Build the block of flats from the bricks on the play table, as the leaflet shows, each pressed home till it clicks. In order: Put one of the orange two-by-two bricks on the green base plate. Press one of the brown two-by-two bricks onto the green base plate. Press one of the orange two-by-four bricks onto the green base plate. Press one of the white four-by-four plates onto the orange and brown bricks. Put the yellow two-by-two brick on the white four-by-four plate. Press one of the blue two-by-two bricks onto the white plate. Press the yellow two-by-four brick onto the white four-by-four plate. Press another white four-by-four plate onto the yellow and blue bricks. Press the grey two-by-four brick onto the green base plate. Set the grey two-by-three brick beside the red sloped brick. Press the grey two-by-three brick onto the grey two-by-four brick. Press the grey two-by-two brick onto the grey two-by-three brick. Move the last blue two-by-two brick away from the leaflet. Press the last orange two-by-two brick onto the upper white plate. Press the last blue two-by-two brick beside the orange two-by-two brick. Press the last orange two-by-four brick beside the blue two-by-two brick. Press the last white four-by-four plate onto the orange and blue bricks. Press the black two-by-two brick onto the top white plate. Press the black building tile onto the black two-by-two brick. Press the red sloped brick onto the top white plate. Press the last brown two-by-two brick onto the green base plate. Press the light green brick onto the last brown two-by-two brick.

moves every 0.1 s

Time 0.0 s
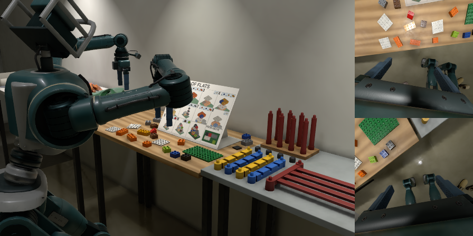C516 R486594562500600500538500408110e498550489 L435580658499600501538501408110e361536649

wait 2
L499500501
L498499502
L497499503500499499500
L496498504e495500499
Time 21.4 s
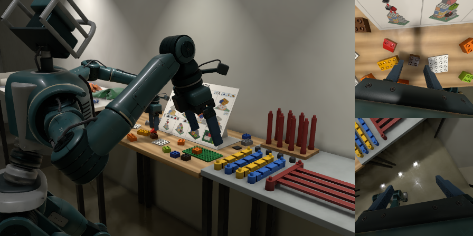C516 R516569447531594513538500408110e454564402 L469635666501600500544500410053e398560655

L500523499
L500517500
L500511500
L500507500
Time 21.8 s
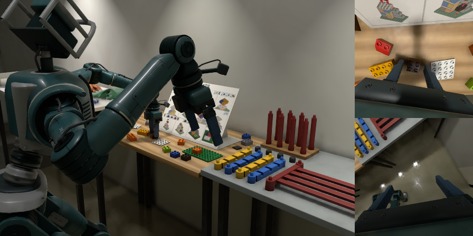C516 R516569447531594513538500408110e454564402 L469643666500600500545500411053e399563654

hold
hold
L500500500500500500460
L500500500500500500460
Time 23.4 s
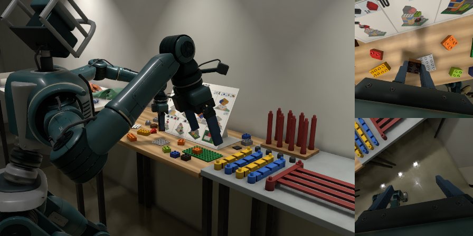C516 R516569447531594513538500408110e453563402 L481631658500600500526500403030e407558652

L527484479500518500500
L524487479500518500500
L522490479500518500500
L520493479500518500500
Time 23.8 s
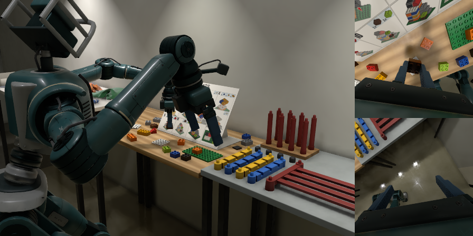C516 R516569447531594513538500408110e453563402 L491625648500600500499500400030e416557647

L519495478500518500500
L518497478501518499500
L518499478500518499500e517498489
L517501478500518500500
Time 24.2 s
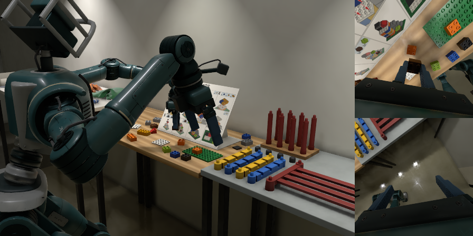C516 R516569447531594513538500408110e453563402 L498624639500600500472500404030e423557643

L518502477500518500500
L518504475500519500500
L519505474500519500500
L520509472501518500500
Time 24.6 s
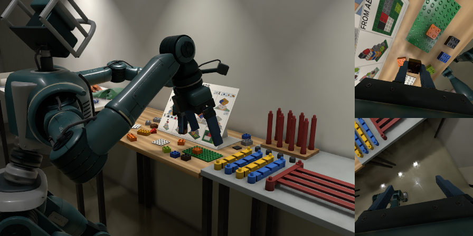C516 R516569447531594513538500408110e453563402 L506626628500600500447499415030e432559637

L521513471501518499500
L518519474500516499500e521510480
L515522479500514500500
L509521487500510500500
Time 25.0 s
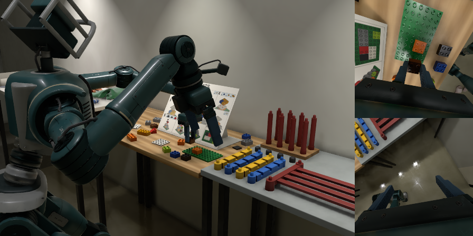C516 R516569447531594513538500408110e453564402 L513635618500600500429500430030e440563628

L504517494500506500500
L501512499500503500500
L501508500
L501504500
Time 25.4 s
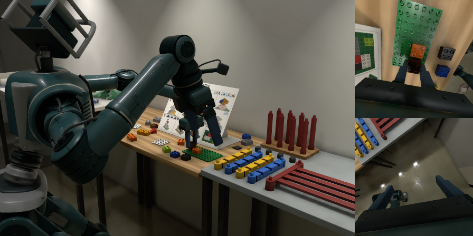C516 R516569447531594513538500408110e454564402 L514639617500600500426500433030e442567626

L500503500
hold
hold
hold
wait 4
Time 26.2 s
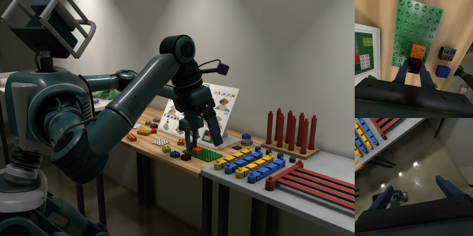C516 R516569447531594513538500408110e453564402 L514640617500600500426500433030e442567626

L502501497
L503502495
L502504496
L501504499
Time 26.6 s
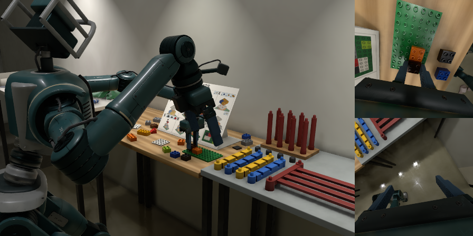C516 R516569447531594513538500408110e453564402 L515641616499600500426500432030e443568624

L501503500
hold
L499501500
L499501499
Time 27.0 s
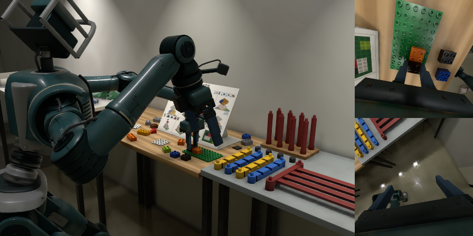C516 R516569447531594513538500408110e453564402 L515642616500600500426500433030e443568624

L500501499
L501502499
L500507500
L500513500
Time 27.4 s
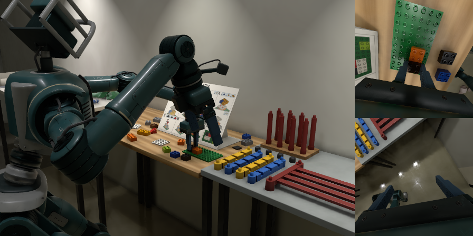C516 R516569447531594513538500408110e453564402 L515642616500600500426500432030e443569624

L500514500
L499512500
L499507500
L499502500
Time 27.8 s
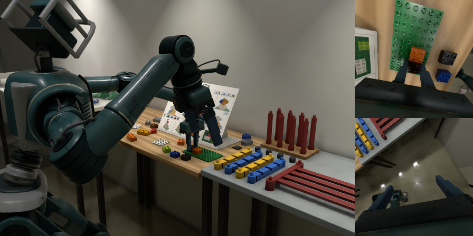C516 R516569447531594513538500408110e453564402 L515642616500600500426500432030e443569624

L500500500
hold
hold
hold
L499500500500500500510
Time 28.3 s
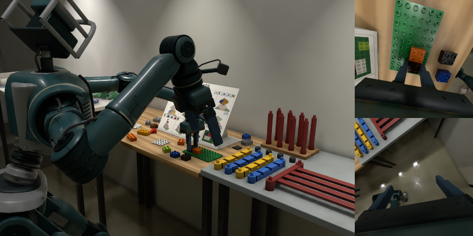C516 R516569447531594513538500408110e454564402 L515642616500600500426500432030e443569624

hold
L500500501
hold
L500495500
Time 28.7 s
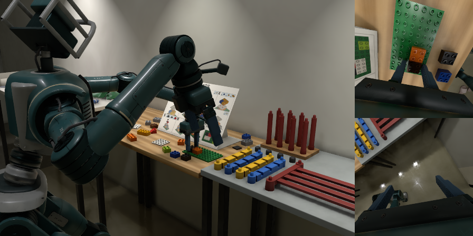C516 R516569447531594513538500408110e454564402 L515642616500600500426500432040e443569624

L499485500e497487503
L491479506
L478480513500499500500
L465485521500498500540
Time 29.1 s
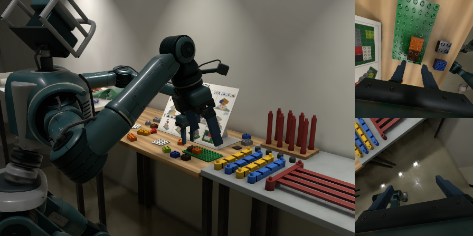C516 R516569447531594513538500408110e453563402 L509634619500600500427500432041e438563630

L458487525500496500540
L454489528499495500540
L454491529499495501532e455488530
L453492531500495501500
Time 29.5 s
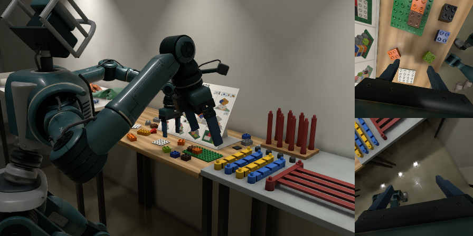C516 R516569447531594513538500408110e453563402 L489630632501600500432500427076e420558645

L455493531500494501500
L456495532499493501500
L457497534499493500500
L458498535500493500500
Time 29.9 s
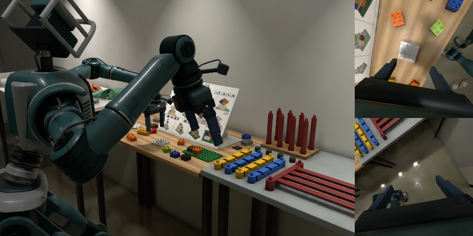C516 R516569447531594513538500408110e453563402 L470628646501600500440500420086e400558654

L458499536500493501500e457501508
L459500537500493501500
L460502537500494500500
L460504538500495500500
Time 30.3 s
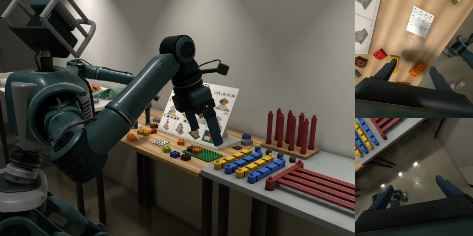C516 R516569447531594513538500408110e453563402 L453628662501600499447500415086e381559657

L459505537501495501500
L458505536501496501500
L457505535500497500500
L460506530
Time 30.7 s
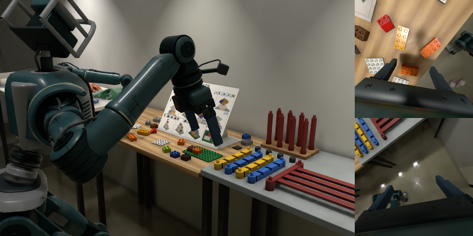C516 R516569447531594513538500408110e453563402 L434630677500600499452500412086e365563656

L465506524
L476506516
L488508508
L496507503
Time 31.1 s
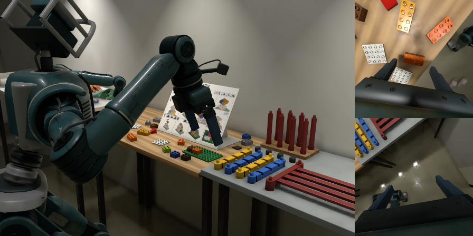C516 R516569447531594513538500408110e453563402 L426633683500600499452499412086e358565654

L499504501
hold
hold
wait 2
L502510499501499500500
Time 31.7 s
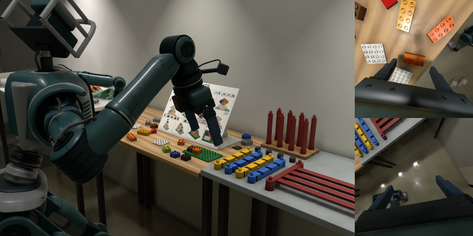C516 R516569447531594513538500408110e453563402 L426634683500600499452500412086e358565654

L503520498
L502522498
L500518499
L500512500
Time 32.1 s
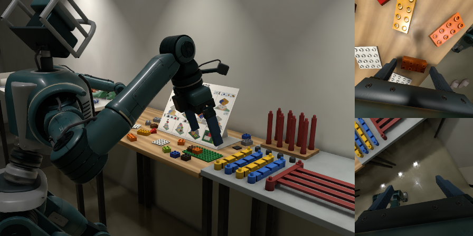C516 R516569447531594513538500408110e453563402 L426642682500600500453500412086e360566654

L500507500
L500503500
hold
hold
L500500500500500500460
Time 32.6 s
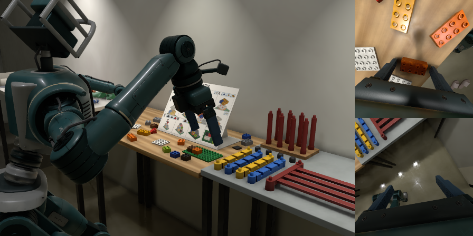C516 R516569447531594513538500408110e453563402 L426644682500600500453500412086e361566654

L500500500500500500460
L500500500500500500460
L500500500500500500460
L500500500500500500460
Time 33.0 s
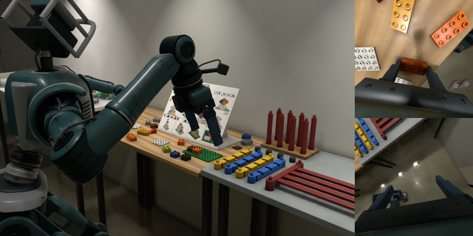C516 R516569447531594513538500408110e453563402 L426644682500600500453500412063e361566654

L500500500500500500490
L500494500500500500490
L500484500500500500490
L502479494500499500500
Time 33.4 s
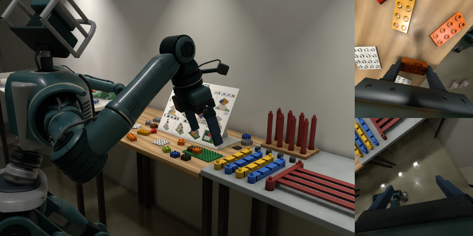C516 R516569447531594513538500408110e453563402 L426641682500600501453501412062e360566654

L505482483499497500500
L508485469499495500500
L511485457500493500500
L512484449500490500500
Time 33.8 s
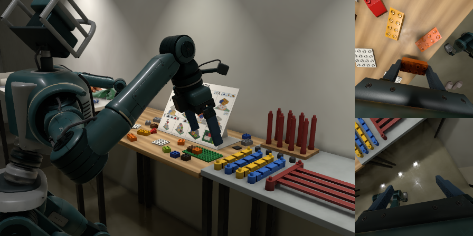C516 R516569447531594513538500408110e453563402 L429634670500600501459501409062e357566654

L513483446499488501500
L512483447499487500500
Re500501500 L509483448499487500500e509493503
L505485448499488500500
